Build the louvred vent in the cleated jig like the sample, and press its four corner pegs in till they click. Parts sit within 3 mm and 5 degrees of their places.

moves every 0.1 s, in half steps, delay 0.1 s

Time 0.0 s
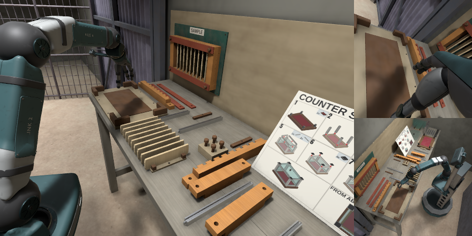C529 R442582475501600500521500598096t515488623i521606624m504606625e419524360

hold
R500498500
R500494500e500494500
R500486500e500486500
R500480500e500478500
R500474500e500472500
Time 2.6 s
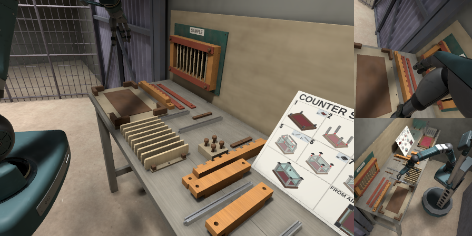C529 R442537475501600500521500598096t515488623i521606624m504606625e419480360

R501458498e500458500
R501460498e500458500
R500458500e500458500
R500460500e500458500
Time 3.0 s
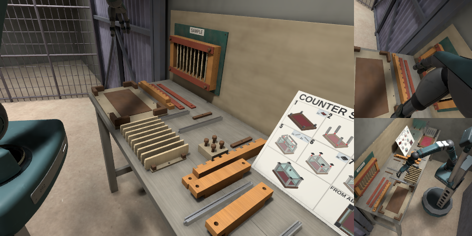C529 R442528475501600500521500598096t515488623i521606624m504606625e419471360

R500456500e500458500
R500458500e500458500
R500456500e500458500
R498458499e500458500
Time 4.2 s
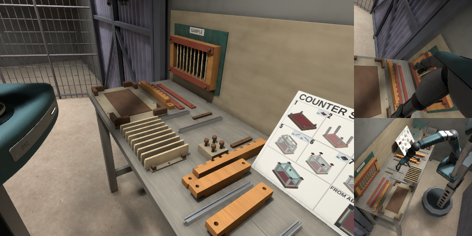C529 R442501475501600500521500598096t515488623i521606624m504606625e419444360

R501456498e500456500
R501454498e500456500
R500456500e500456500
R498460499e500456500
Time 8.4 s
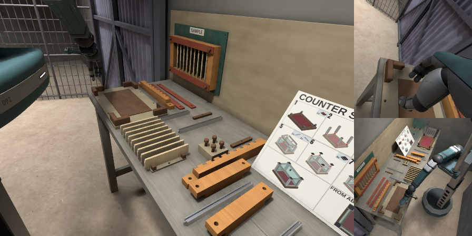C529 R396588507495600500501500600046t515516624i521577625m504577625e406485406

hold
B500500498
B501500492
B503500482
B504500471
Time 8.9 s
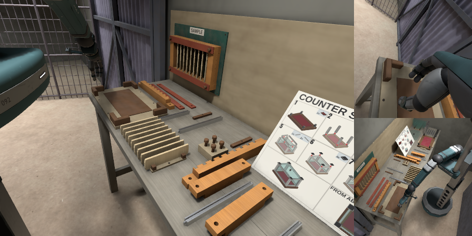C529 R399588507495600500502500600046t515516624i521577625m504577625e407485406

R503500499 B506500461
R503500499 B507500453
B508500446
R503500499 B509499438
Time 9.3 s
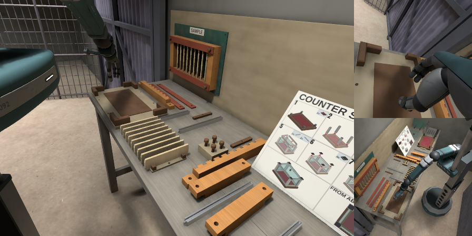C529 R424588505496600501514500599046t515516624i521577625m504577625e419485404

B510499431
B511499427
R502498498 B511499423
B512499420
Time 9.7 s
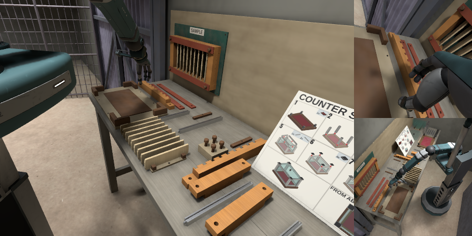C529 R466588496496600502534500594046t515516624i521577625m504577625e439485399

B512499417
B513499417
B513499417
B512499419
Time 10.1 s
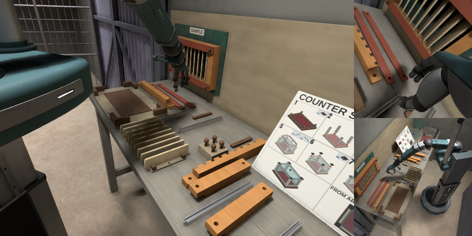C529 R512588474496600502556500583046t515516624i521577625m504577625e462485386

B511499422
B511499425
B511499430
R499500498 B510499436
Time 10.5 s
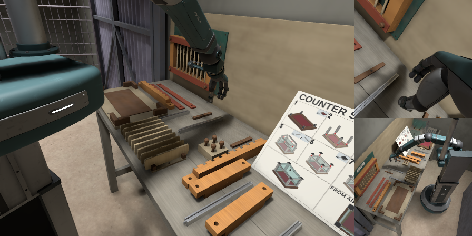C529 R549588444497600503573500568046t515516624i521577625m504577625e481485369

B508499442
B507499450
R498498501 B506499459
B505500468
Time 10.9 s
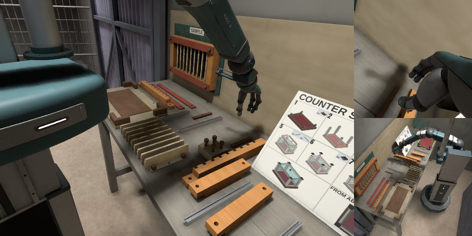C529 R571588417498600504583500555046t515516624i521577625m504577625e492484354

R498500501 B503500477
B502500486
R498500504
hold
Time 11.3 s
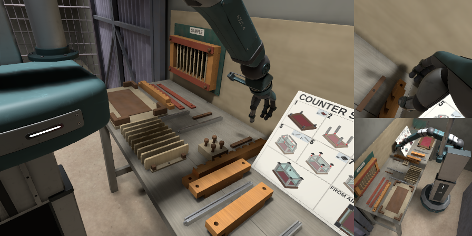C529 R577588407498600504586500550046t515516624i521577625m504577625e495484348

hold
hold
hold
R490500511500498500500
R479500523
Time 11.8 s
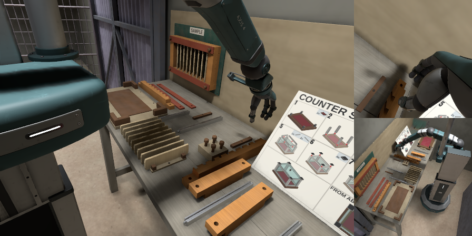C529 R577588407498600504586500550046t515516624i521577625m504577625e495485347

R469500533501496502500
R464500537501494502500
R470500531
R477500524502496499500
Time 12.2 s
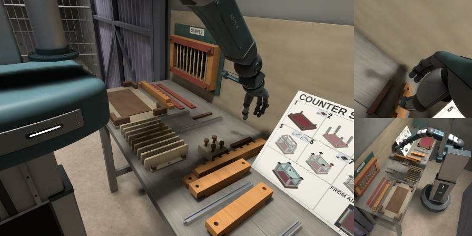C529 R572588414497600505585500553046t515516624i521577625m504577625e493484350

hold
R495500503500500500500
R498498501
hold
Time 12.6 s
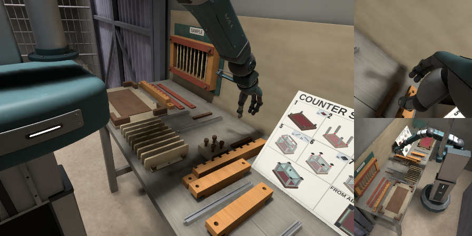C529 R569588417497600505584500554046t515516624i521577625m504577625e492483352

hold
hold
B498500500
B494500500
B487500500
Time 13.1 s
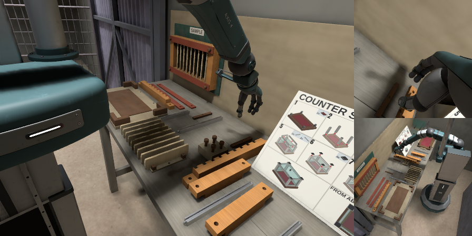C529 R568588417497600505584500554046t515516624i521577625m504577625e492483352

B479500499
B471500499
B464500499
B458500499
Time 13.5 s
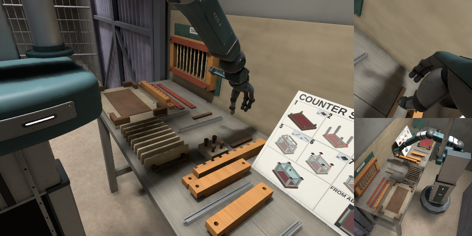C529 R562588425497600505584500554046t515516624i521577625m504577625e486483358

B452500499
B447500499
B442500499
B438500499
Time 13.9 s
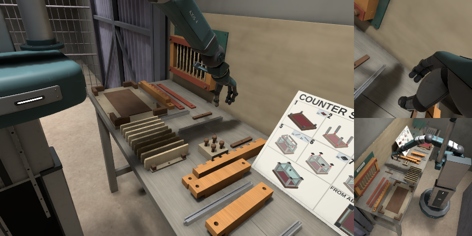C529 R549588440497600505584500554046t515516624i521577625m504577625e474483373

B434500499
B431500499
B428500499
B426500499
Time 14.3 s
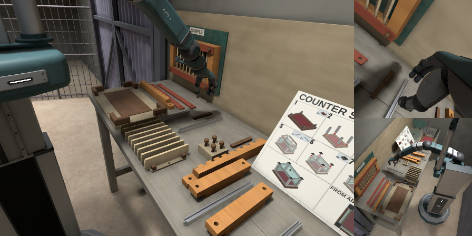C529 R531588462497600505584500554046t515516624i521577625m504577625e456483394

B426500499
B426500499
B426500499
B428500499
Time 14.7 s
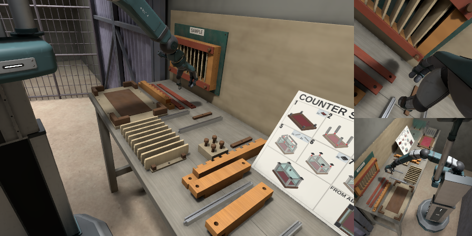C529 R511588486497600505584500554046t515516624i521577625m504577625e437483418

B430500500
B433500500
B436500499
B441500499
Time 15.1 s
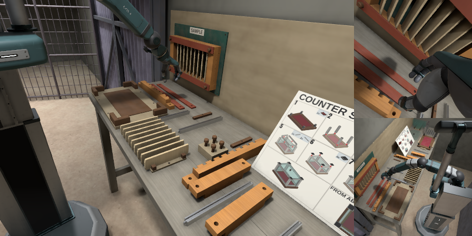C529 R493588508497600505584500554046t515516624i521577625m504577625e418483441

B446500499
B451500500
B457500500
B463500500
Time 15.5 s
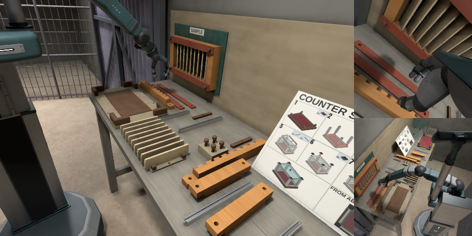C529 R479588525497600505584500554046t515516624i521577625m504577625e403483459

B470500500
B477500500
B484500500
B491500500
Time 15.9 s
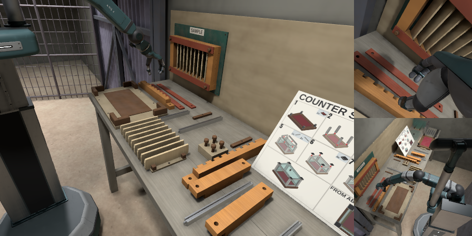C529 R471588534497600505585500553046t515516624i521577625m504577625e394483470

hold
hold
hold
hold
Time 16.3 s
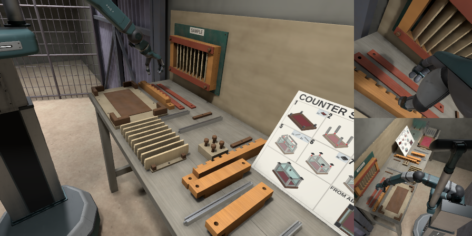C529 R471588535497600505585500553046t515516624i521577625m504577625e393483471

hold
R497516499
R497534499
R494552499500498500500
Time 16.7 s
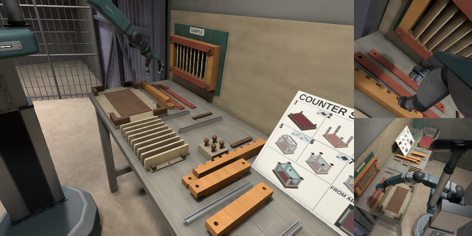C529 R470590535497600505584500553046t515516624i521577625m504577625e393484471

R493558500
R493552500
R496536500
R498518501
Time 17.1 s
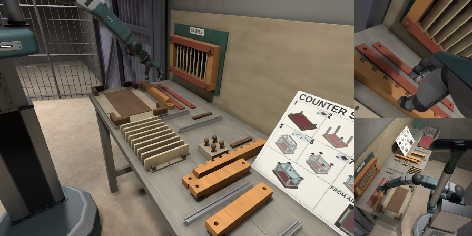C529 R469601535497600505584500554046t515516624i521577625m504577625e394492472

R499506498
hold
hold
R502516499
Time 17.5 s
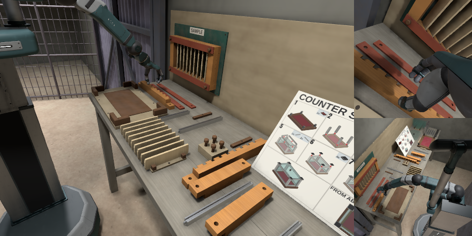C529 R469603535497600505584500554046t515516624i521577625m504577625e394494473

R502534499
R500548500
R501552502
R500548500
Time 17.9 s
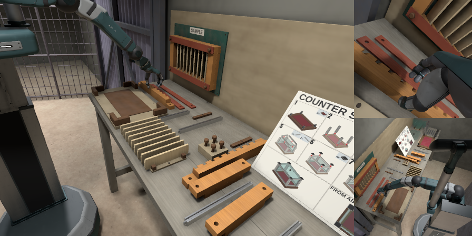C529 R469610535497600505584500554046t515516624i521577625m504577625e394501473

R500534500
R500516500
hold
R499500498
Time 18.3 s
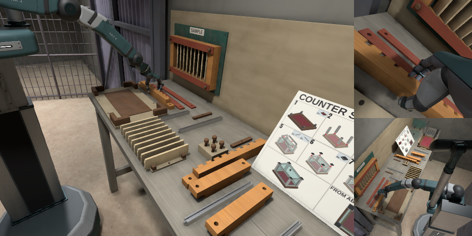C529 R469616536497600505584500554046t515516624i521577625m504577625e394509472

hold
Rt500505500i500496500m500496500
hold
Ri500496500m500496500
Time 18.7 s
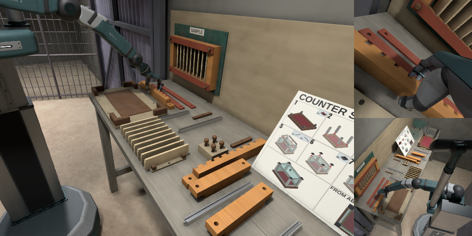C529 R469616535497600505584500554041t515518624i521575625m504575625e394509472

Rt500503500i500496500m500496500
Rt500503500i500496500m500496500
Rt500503500i500496500m500496500
Rt500503500i500499500m500496500
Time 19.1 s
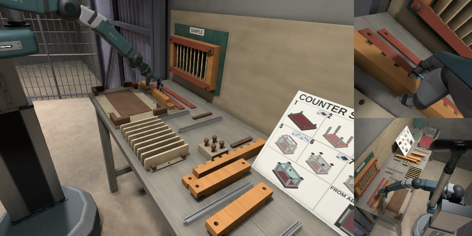C529 R469616535497600505584500554033t515523624i521571625m504570625e394509472

Rt500503500i500502500m500496500
Rt500503500m500501500
Rt500505499i500496499m500498499
Rt501519495i500486497m500493498
Rt503531489i499478494m500488496
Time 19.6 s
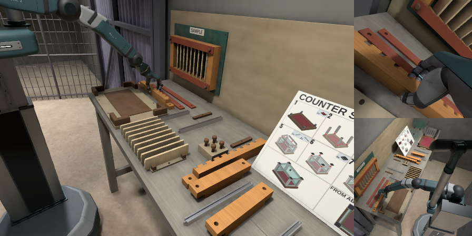C529 R469616535497600505584500554028t516526624i521570625m504569625e394509472

R500496500t504535486i499477492m500487495
R500478500t504536485i499477492m500487495
R501456502m501487495
R499428503
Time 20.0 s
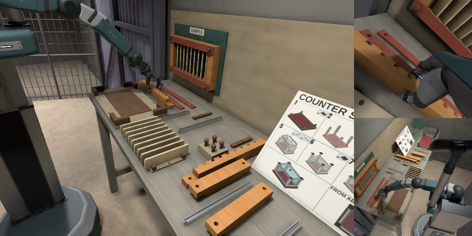C529 R469614536497600505584500554025t515527624i521568625m504567625e394507472

R496406498
R488394489
R474400478
R451424460
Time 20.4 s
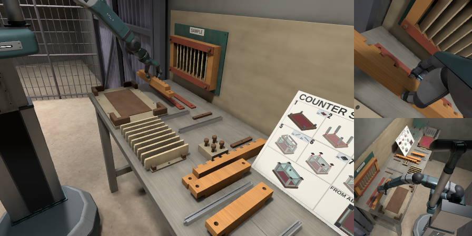C529 R467595534497600505584499554025t516527624i521568625m504567625e393489472

R429450444
R418470434
R417478432
R415482431
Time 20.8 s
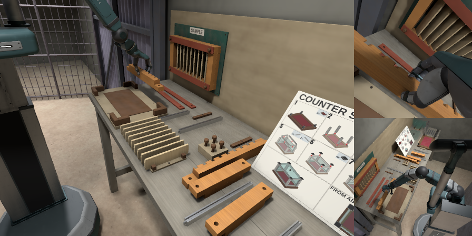C529 R453585523498600506584499554025t516527624i521568625m505567625e389467468

R413482430
R413484430498500501500
R414490432
R418508434499502503500
